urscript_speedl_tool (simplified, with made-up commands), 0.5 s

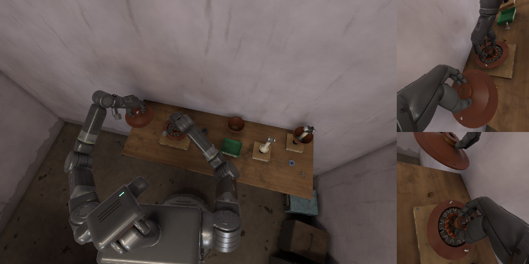R -137 1069 526, 0 100 0, -51 0 86, 27, tips 15 25 124, 24 67 125, 6 67 125, -10 41 58, -21 40 53. L -334 976 564, 0 100 0, -86 0 -52, 37, tips 15 -21 124, 24 -72 125, 6 -73 125, -10 -43 56, -22 -42 51. Base. Camera 1988, -1 91 42, 100 1 0

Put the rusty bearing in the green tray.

right: speedl(in_tool([0.000, 0.001, -0.016, 0.00, 0.00, 0.00]), a=5)
right: rq_move(223)
right: set_thumb([0.003, 0.007, -0.003])
right: set_index([0.000, -0.003, -0.001])
right: set_middle([0.000, 0.000, 0.000])
right: set_ring([-0.001, 0.005, -0.004])
right: set_little([-0.001, 0.002, -0.004])
left: speedl(in_tool([-0.001, 0.000, 0.000, 0.00, 0.00, 0.00]), a=5)
left: rq_move(197)
left: set_thumb([0.000, 0.000, 0.000])
left: set_index([0.000, 0.000, 0.000])
left: set_middle([0.000, 0.000, 0.000])
left: set_ring([0.000, 0.000, 0.000])
left: set_little([0.000, 0.000, 0.000])
set_base([0.000, 0.000, 0.000])
